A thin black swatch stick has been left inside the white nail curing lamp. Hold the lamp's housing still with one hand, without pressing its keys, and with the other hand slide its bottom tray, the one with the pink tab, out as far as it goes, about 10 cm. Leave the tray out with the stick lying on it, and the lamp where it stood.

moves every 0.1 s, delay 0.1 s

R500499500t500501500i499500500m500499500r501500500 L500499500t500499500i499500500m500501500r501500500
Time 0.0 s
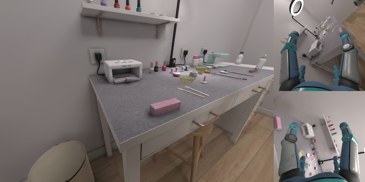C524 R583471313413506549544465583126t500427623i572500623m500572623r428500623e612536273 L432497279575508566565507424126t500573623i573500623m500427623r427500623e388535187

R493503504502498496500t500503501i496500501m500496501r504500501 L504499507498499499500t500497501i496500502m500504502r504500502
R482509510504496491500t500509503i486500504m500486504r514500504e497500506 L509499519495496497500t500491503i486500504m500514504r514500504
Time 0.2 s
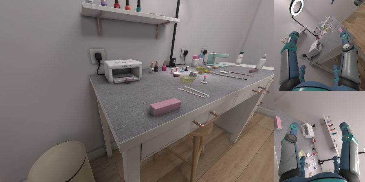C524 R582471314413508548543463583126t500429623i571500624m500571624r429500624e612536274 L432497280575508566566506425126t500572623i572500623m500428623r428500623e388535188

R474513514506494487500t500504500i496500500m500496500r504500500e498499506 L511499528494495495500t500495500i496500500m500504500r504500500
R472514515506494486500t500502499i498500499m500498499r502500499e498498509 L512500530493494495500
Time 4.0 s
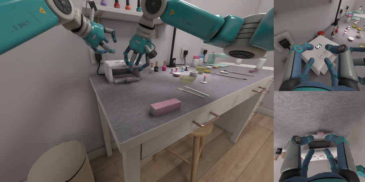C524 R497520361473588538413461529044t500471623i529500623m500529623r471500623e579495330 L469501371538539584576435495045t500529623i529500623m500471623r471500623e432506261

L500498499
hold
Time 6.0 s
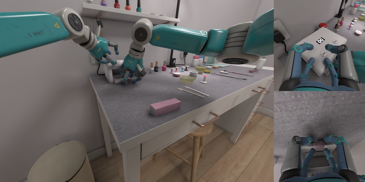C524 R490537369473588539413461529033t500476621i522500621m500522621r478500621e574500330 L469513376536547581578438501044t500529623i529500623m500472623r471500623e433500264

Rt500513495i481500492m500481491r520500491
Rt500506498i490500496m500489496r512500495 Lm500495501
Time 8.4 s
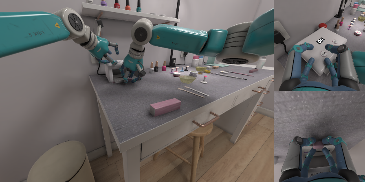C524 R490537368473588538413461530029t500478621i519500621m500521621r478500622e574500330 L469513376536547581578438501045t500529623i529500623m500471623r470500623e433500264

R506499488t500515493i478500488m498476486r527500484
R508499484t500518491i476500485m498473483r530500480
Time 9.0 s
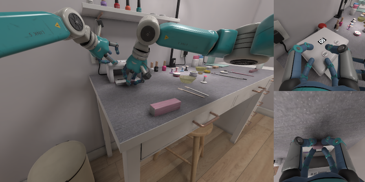C524 R494537358473588538413460529024t500481620i517500620m500518619r478500622e580501328 L470513376536547581578437501046t500529623i529500623m500470623r469500623e433500264

R509499482i477501485m497476486r533501476
R510499481i477501485m497476486
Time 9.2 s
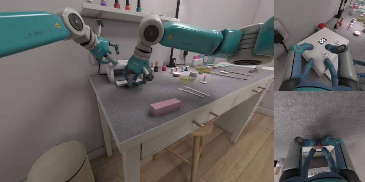C524 R496537355473588538413460529024t500481620i517500620m500518619r478500622e581501328 L470513376537547581578437501046t500529623i529500623m500470623r469500623e433500264

R510499481t499515492i477501485m497476486
R509499484i477501485m496476486r534501476 Lm500491502r499500501
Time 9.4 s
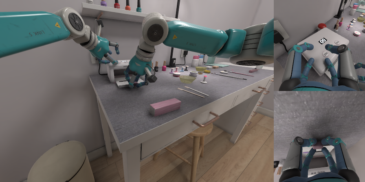C524 R497537351473588538413460529024t500481620i517500620m500518619r478500622e583501327 L470513376537547581578437501046t500529623i529500623m500470623r469500623e433500264

R507499486t499515492i477501485m496476486r534501476 Lr499500501
R506499488t499515492i477501485m496476486 Lr499500501
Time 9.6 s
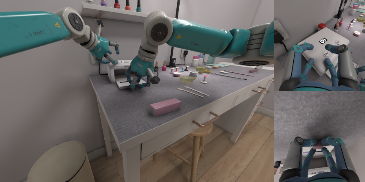C524 R499537348473588538413460529023t500481620i516500620m500518619r478500622e585501327 L470513376536547581578437501046t500529623i529500623m500470623r470500623e433500264

R505499490t499515492i477501485m496476486r534501475e504503498
R504499493t499515492i477501485m496476486r534501475e503504498
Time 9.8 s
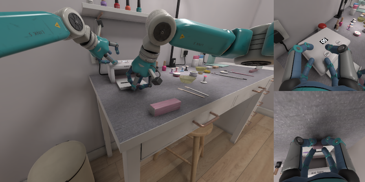C524 R500537346473588538413460529023t500481620i516500620m500518619r478500622e585501326 L470513376536547581578437501046t500529623i529500623m500470623r471500623e433500264

R503499495i478501485m496476486
Rt499514492i478501485m495476486r534501474
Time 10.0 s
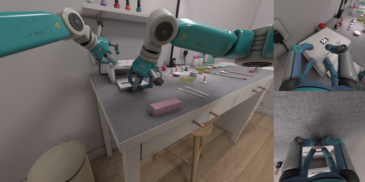C524 R500537345473588538413460529023t500481620i516500620m500518619r478500622e586502326 L470513376536547581578437501045t500529623i529500623m500471623r471500623e433500264

Rt499514492i478501485m495476486r535501474
Rt499514493i478501486m495476487r535501474 Lr497500500
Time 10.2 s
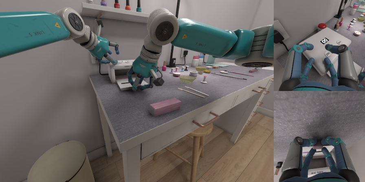C524 R500537345473588538413460529024t500481620i516500620m500518619r478500622e586502326 L470513376536547581578437501046t500529623i529500623m500471623r471500623e433500264

Rt499514493i478501486m495476487r535501474
Rt499514493i478501486m495477487
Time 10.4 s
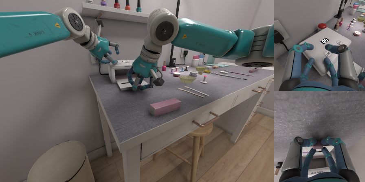C524 R500537345473588538413460529024t500481620i516500620m500518619r478500622e586502326 L470513376536547581578437501045t500529623i529500623m500471623r471500623e433500264

Rt499515493i478501486m495477487r535501473
Rt499515493i479501486m495477487r535501473 L498502499r496500501
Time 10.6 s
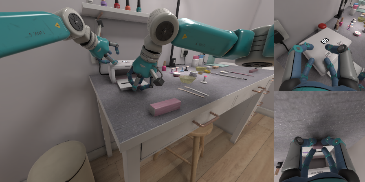C524 R500537345473588538413461529024t500481620i516500620m500518619r478500622e586502326 L470513376536547581578437501046t500529623i529500623m500471623r471500623e433500264

Rt499515493i479501486m495477487r535501473 L499496498
Rt499515492i479501486m494477486r535501473 L500491494500500500500t500503500i503500500m500487501r492500500
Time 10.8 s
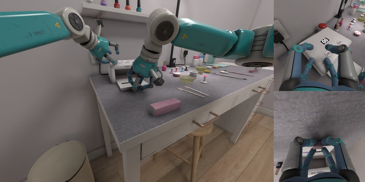C524 R500537345473588538413461529024t500481620i516500620m500518619r478500622e586502326 L470513376536547580578438502048t500529623i529500623m500468624r469500624e433500264

Rt499515492i479501486m494477486r535501473 L501490489502500499500m500488501r496500500
Rt499510495i485501491m494483492r530501479 L500493484504500499500t500506500i506500500m500497499r496500499
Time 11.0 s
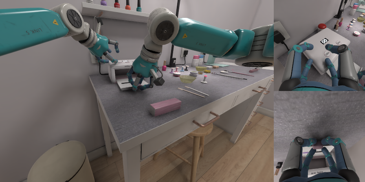C524 R500537345473588538413461529023t500481620i516500620m500518619r478500622e586502326 L470511374536546581578437501058t500531623i531500623m500460625r466500623e431502263

Rt499509496i487501492m493485493r528501481 L500499482505500498500m500503499
Rt499507497i489501494m493486495r529501481 L499505483506500498500t500506500i506500500m500503499r496500500
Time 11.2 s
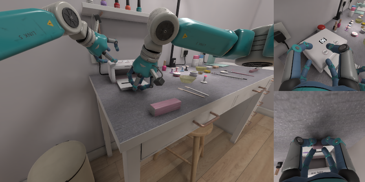C524 R500537345473588538413461529024t500480620i517500620m500518619r478500622e586502326 L470511370537543582577436499062t500535623i534500623m500460624r465500623e429508260

Rt499508497i489501494m493486494r529501480 L498509487506499498500
Rt499508497i489501494m493486494r529501480 L497513491506499497500t500506500i506500500m500497499r495500500
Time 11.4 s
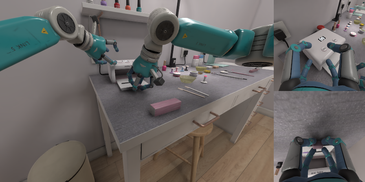C524 R500537345473589538413461529025t500480621i517500620m500518620r478500622e586502326 L470513367537539584576435496063t500537623i537500623m500461624r462500623e427513257

Rt499509496i489501494m493486494 L497515495506500497500r496500500
Rt499509496i489501494m493486494 L496515498506500498500t500506500i507500500m500494500r494500500
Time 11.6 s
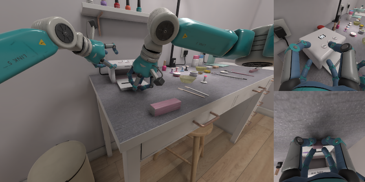C524 R500537345473589538413461529025t500480621i517500620m500518620r478500622e586502326 L469516366538534586574433493068t500541623i540500623m500460623r460500623e427517254

Rt499509496m493486494 L497514501506500498500i505500500
Rt499509496m492487494r530500479 L498512503504500498500t500506500i507500500m500494500r493500500
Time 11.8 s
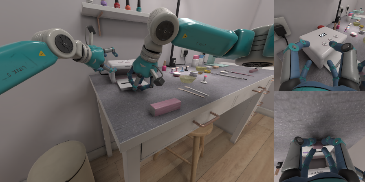C524 R500537345473589538413461529025t500480621i517500620m500518620r478500622e586502326 L468520366539529587573433490074t500544623i543500623m500457623r457500623e427520253

Rt499509496i490501495m492487494 L499508505503500498500r495500500
Rt499509496m492487494 L500504507t500506500i506500500m500494500r493500500
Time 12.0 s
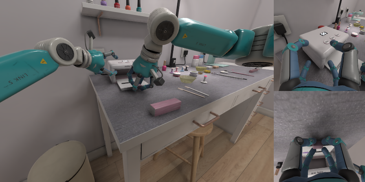C524 R500537345473589538413461529025t500480621i517500620m500518620r478500622e586502326 L468522367539527588572432489079t500547623i546500623m500454623r454500623e427520253

Rt499509496m492487494 L501501510
Rt499509496m492487494r530500478 L502499511r497500500
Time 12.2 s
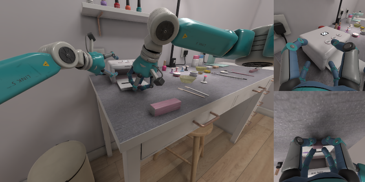C524 R500537345473589538413461529025t500480621i517500620m500518620r478500622e586502326 L468523370539526588572431489085t500550623i549500623m500451623r450500623e428518254

Rt499509496m492487494 L501498508
Rt499509496m492487494 L499498505
